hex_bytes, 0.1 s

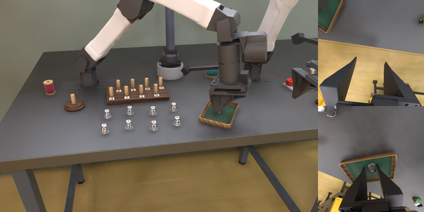R 171 413 670, 17 98 -9, 41 1 91, 31. L 374 315 578, -4 100 -2, 99 4 9, 75. Camera 430, 0 52 86, 100 0 0

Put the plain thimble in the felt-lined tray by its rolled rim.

8317FE75880081580097C800800800800800800000
